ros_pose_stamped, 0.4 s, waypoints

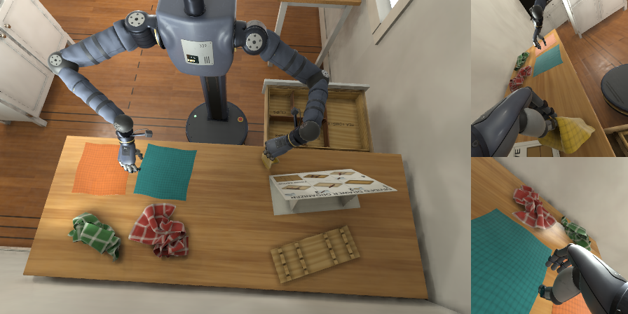R 539 -266 218, 3 0 -100, 100 -6 3, 39, tips 15 20 125, 21 73 125, 4 74 125, -13 74 122, -28 76 109. L 457 340 301, 0 -1 -100, -27 96 -1, 0, tips 15 -37 125, 22 -50 126, 3 -51 127, -12 -47 122, -28 -49 109. Base. Camera 788 196 1202, -30 -1 -95, -7 100 1
right_pose: {position: {x: 0.5393, y: -0.2663, z: 0.2180}, orientation: {x: 0.729, y: 0.684, z: 0.011, w: 0.010}}
right_gripper: {position: 0.0385}
right_thumb: {thumb_x: 0.0154, thumb_y: 0.0199, thumb_z: 0.1245}
right_index: {index_x: 0.0212, index_y: 0.0729, index_z: 0.1254}
right_middle: {middle_x: 0.0039, middle_y: 0.0738, middle_z: 0.1252}
right_ring: {ring_x: -0.0125, ring_y: 0.0736, ring_z: 0.1215}
right_little: {little_x: -0.0278, little_y: 0.0756, little_z: 0.1093}
left_pose: {position: {x: 0.4574, y: 0.3404, z: 0.3011}, orientation: {x: 0.138, y: -0.990, z: 0.004, w: 0.001}}
left_gripper: {position: 0.0000}
left_thumb: {thumb_x: 0.0146, thumb_y: -0.0367, thumb_z: 0.1252}
left_index: {index_x: 0.0217, index_y: -0.0502, index_z: 0.1256}
left_middle: {middle_x: 0.0035, middle_y: -0.0511, middle_z: 0.1266}
left_ring: {ring_x: -0.0124, ring_y: -0.0468, ring_z: 0.1219}
left_little: {little_x: -0.0280, little_y: -0.0485, little_z: 0.1087}
base: {forward: 0.0000, left: 0.0000, turn_left: 0.000}

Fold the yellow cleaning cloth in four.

right_pose: {position: {x: 0.5395, y: -0.2668, z: 0.2175}, orientation: {x: 0.729, y: 0.684, z: 0.011, w: 0.009}}
right_gripper: {position: 0.0380}
right_thumb: {thumb_x: 0.0153, thumb_y: 0.0201, thumb_z: 0.1245}
right_index: {index_x: 0.0212, index_y: 0.0730, index_z: 0.1254}
right_middle: {middle_x: 0.0039, middle_y: 0.0734, middle_z: 0.1244}
right_ring: {ring_x: -0.0127, ring_y: 0.0735, ring_z: 0.1215}
right_little: {little_x: -0.0277, little_y: 0.0754, little_z: 0.1095}
left_pose: {position: {x: 0.5067, y: 0.2746, z: 0.2843}, orientation: {x: 0.035, y: -0.999, z: -0.013, w: 0.001}}
left_thumb: {thumb_x: 0.0166, thumb_y: -0.0552, thumb_z: 0.1186}
left_index: {index_x: 0.0200, index_y: -0.0397, index_z: 0.1217}
left_middle: {middle_x: 0.0043, middle_y: -0.0450, middle_z: 0.1233}
left_ring: {ring_x: -0.0124, ring_y: -0.0475, ring_z: 0.1217}
left_little: {little_x: -0.0279, little_y: -0.0484, little_z: 0.1087}
base: {forward: 0.0001, left: 0.0000, turn_left: 0.000}
